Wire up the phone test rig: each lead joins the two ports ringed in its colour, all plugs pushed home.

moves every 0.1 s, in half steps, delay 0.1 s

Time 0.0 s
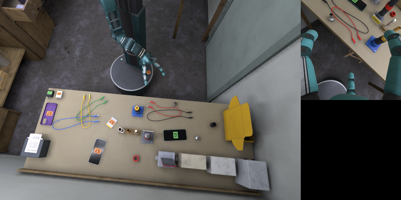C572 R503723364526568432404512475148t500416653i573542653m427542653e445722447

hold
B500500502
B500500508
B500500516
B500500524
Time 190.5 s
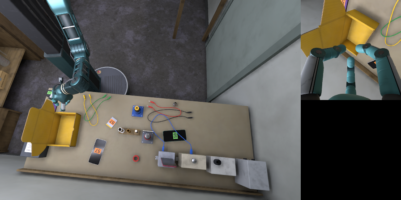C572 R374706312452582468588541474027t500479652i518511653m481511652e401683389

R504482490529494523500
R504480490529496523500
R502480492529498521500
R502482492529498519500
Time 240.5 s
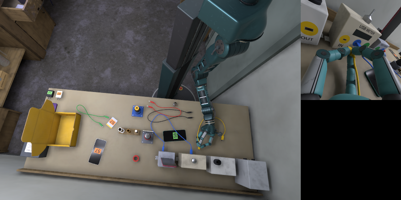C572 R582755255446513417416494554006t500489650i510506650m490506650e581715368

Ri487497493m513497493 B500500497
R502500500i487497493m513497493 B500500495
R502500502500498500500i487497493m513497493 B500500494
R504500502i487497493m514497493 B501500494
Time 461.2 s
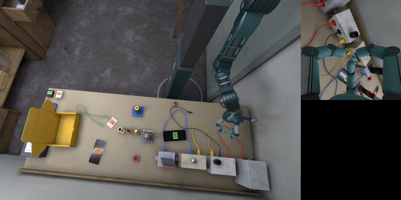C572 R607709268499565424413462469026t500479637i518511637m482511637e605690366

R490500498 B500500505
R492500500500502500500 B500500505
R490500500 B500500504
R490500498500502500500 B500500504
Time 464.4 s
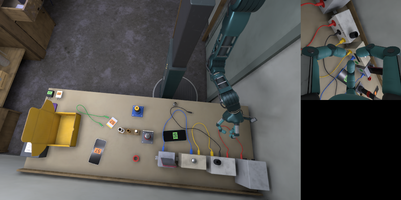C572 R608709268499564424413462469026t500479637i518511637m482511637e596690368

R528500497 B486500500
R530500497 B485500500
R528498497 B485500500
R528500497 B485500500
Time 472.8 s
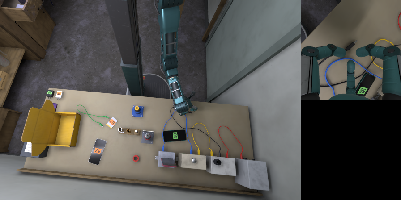C572 R569756315547587485515475404026t500479637i518511637m482511637e528688370

hold
R502502500
R506512496500498502500
R514522494502496504500
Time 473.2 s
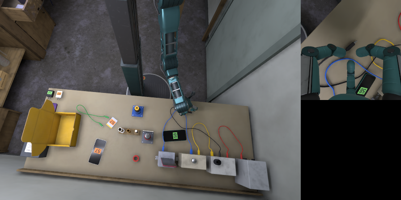C572 R569757315547587485515475404026t500479637i518511637m482511637e528688370

R520530489502496506500
R522536489502496508500
R516530493502496506500
R508522498
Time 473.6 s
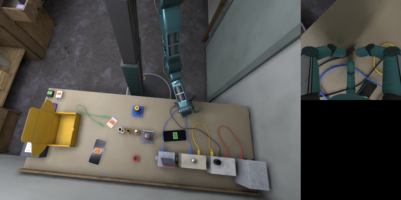C572 R573764313544589488519477404026t500479637i518511637m482511637e532684363

R502520500500500502500
R500516500
R500510500
hold
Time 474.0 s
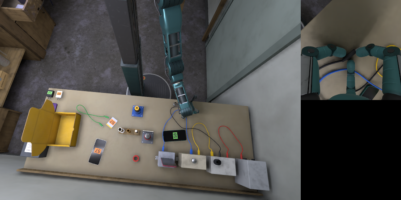C572 R574767313543590487520477405024t500480636i518511637m483510636e534682359

hold
Rt500502500i497498499m502499500
Rt500504501i495497500m504498501
hold
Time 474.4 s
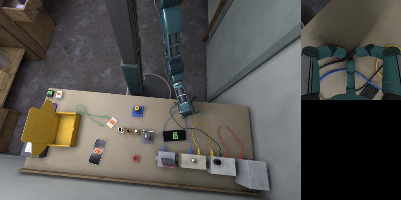C572 R574767313542590487520477405022t500481636i517510636m484509636e534682359

R502506504t500504500i496498500m504498500
Rt500504500i495497500m504498500
Rt500499500m505497500
Ri496498500
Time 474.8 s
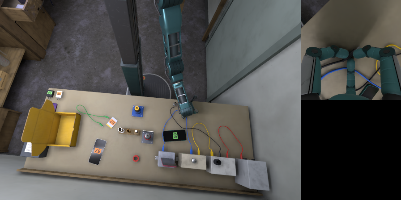C572 R574767312542590487519477405013t500486637i512507636m487508637e534682359

Rt500501499i500500501m501500499
Rt500504498i498499499m503499497
Rt500506498i497498498m505497496
hold
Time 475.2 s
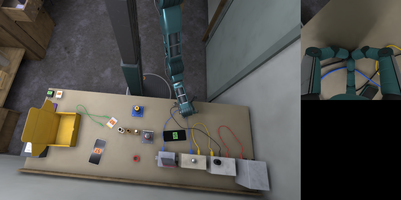C572 R574767312543590487520477405010t500486636i509505634m488507636e534682359

hold
Rt500504497i498499500
R500500504
R500494504
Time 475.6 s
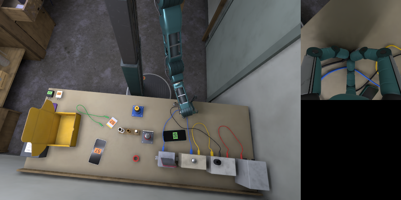C572 R574767312542590487520477405007t500486637i506504632m488507636e534682359

R502486504
R506480502t500504498i500500501
R506478500t500503498i501501501m504498497
R506482498
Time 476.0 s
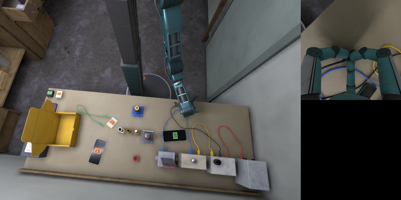C572 R575764313542590488520478405006t500487637i506503633m488507637e534683361

R504490498
R502496498
hold
hold
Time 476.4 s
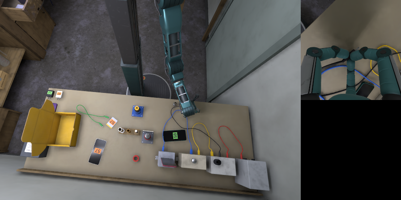C572 R576762312543590488520478405007t500487637i507504633m488507636e534683361

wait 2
R504500504500504500500t500504498i499499500m505497497
R510500508500510500500t500506496i496498498m508495495
R514500512500516500500t500508495i494497496m510494493
R516500513500518500500i495497497
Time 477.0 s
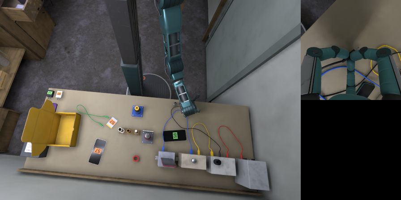C572 R576762313542590486516478404006t500487637i506504633m488507637e534684363

R516500513500518500500t500508495m511494492
R514502514500518500500i499499501
R512500510500514500500
R508500506500508500500
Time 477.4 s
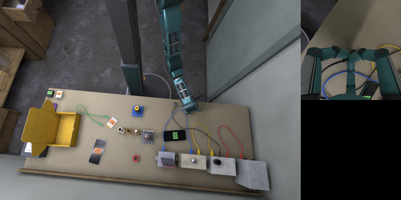C572 R580762316540590481503478403004t500487637i503502631m488507637e533687368

Ri500500502m510494492
Rt500507495i501501502m509494492
hold
Ri502501503m508495493
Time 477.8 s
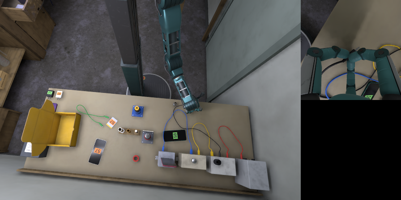C572 R581762316539590479500478402004t500487637i503502631m488507637e533687369

Rt500506495m508494493
Rm508494493
Rm508494493
Rm508494493 B506500500
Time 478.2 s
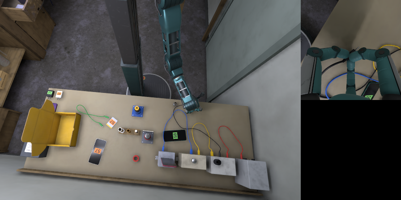C572 R581762317539590479500478402005t500487637i505503632m488507637e533687369

Rm508494493 B517500500
Rm508494492 B530500500
B541500500
B550500500
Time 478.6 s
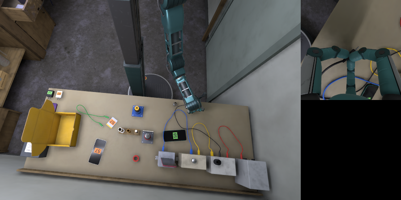C572 R586762316540590479500478402005t500487637i505503632m488507637e540687369

B557500499
Rt500507495m509494492 B562500499
B565500499
B565500500
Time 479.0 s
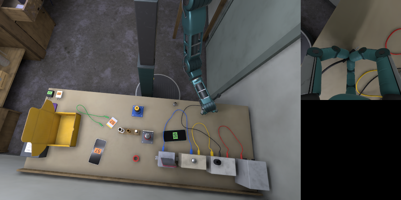C572 R611762314539590479500478402005t500487637i505503633m488507637e564687367

Rm509493492 B563500500
Rm509493492 B558500500
Rm509493492 B551500500
Rm509493492 B543500500
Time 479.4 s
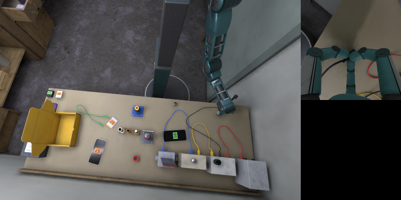C572 R638762311539590479500478402005t500487637i505503633m488507637e591687364

Rm509493492 B532500500
Rm509493492 B520500499
Rm509493492 B508500500
Rm509493492
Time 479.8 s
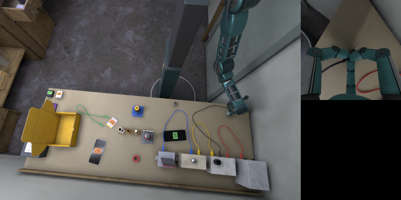C572 R653762310538590479500478402005t500487637i505503633m488507637e605687363

Rm509493492
Rm509493492
Rm509493492
Rm509493491
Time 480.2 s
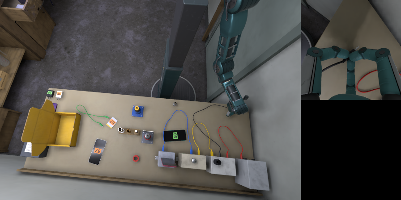C572 R652762310539590479499478402005t500487637i505503633m488507637e605687363

Rm509493491
Ri500500502m509493491
Rm509493491
Rm509493491
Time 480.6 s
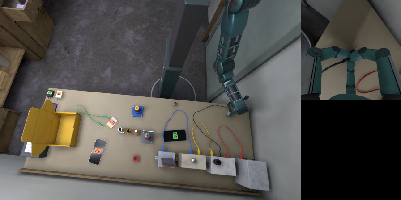C572 R653762310539590479500478402005t500487637i505503633m488507637e605687363

Rm509493491
R500498498500504498500m509493491
R500496494500508496500m509493491
R498492488500514494500i501500502m509493491
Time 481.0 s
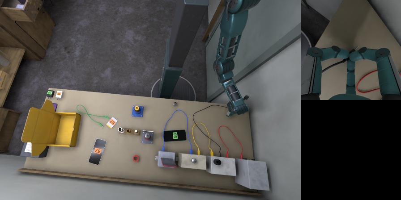C572 R653762310539590479498478402005t500487637i505503633m488507637e605687363

R495488484498522492500m509493491
R495484480498528490500m509493491
R495482478498530488500m509493491
R495484476498532486500m509493491
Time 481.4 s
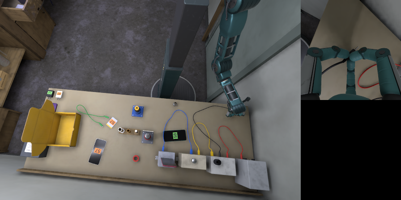C572 R652759307540587472483478404005t500487637i505503633m488507637e603688365

R497484476498534486500m509493491
R497486474498534486500m509493491
R499486470498532486500i501501503m509493491
R499488464498532488500m509493491
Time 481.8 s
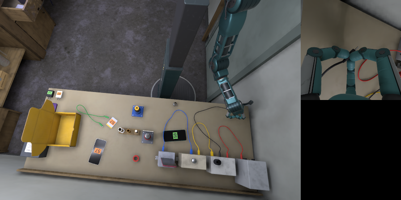C572 R651756301541583461458479412005t500487637i505503633m488507637e600690369

R500490456498534488500m509493491
R502492450498534486500m509493491
R504492448500534486500m509493491
R504492448500532488500m509493491
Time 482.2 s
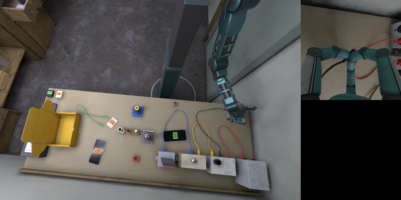C572 R651754291537578450435483426005t500487637i505503633m488507637e600690368

R504494448500532488500m509493491
R504496450500532488500m509493491
R504496452500532488500m509493491
R505496458500528488500m509493491
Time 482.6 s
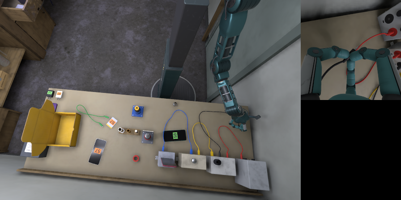C572 R652752280531575442418490444005t500487637i505503633m488507637e601688364

R505496466498522490500m509493491
R503498478498514494500m509493491
R502498486500508496500m509493491
Rm509493491
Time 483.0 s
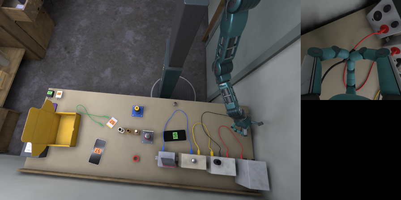C572 R653752272526573437409496458005t500487637i505503633m488507637e603686360

R500498498500502500500m509493491
R500500502m509493491
R500500502m509493491
Rm509493491
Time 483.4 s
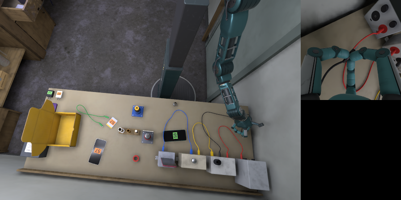C572 R653751271525573437408497460005t500487637i505503633m488507637e603686360

Rm509493491
Rm509493491
Rm509493491
Rm509493491e498508502
R500498500m509493491e498516506
Rm509493491e498520506
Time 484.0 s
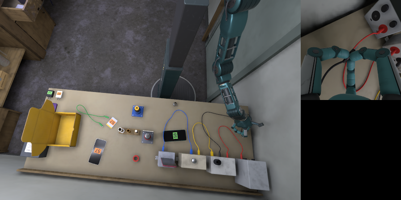C572 R653752271525573437408497460005t500487637i505503633m488507637e603687360

Rm509493491e498522506
Rm509493491e498526506
Rm509493491e498530508
Rm509493491e498532506
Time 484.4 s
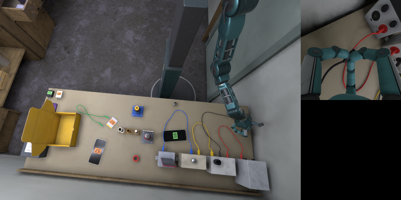C572 R653751271525573437408497460005t500487637i505503633m488507637e603692362

Rm509493491e498534506
Rm509493491e498536506
Rm509493491e498540506
Rm509493491e498542504
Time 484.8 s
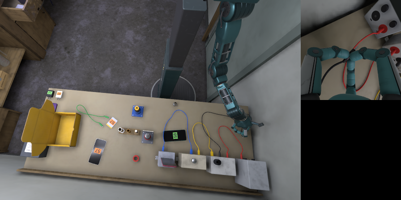C572 R653751271525573437408497460005t500487637i505503633m488507637e602699363

Rm509493491e500542502
Rm509493491e500542500
Rm509493491e500542500
Rm509493491e500542498
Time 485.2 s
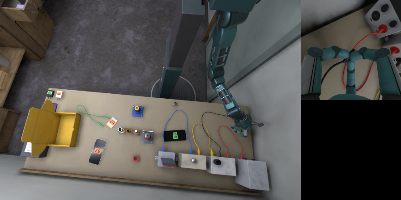C572 R653751271525573437408497460005t500487637i505503633m488507637e602708364

Rm509493491e502540496
Rm509493491e502540496
Rm509493491e502540494
Rm509493491e502540492
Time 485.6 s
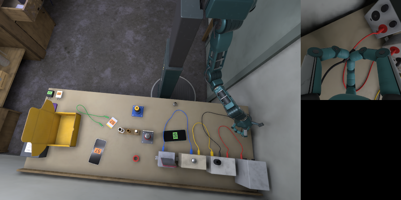C572 R653751271525573437408497460005t500487637i505503633m488507637e602717363

Rm509493491e502538492
Rm509493491e504536492
Rm509493491e504536490
Rm509493491e504536490
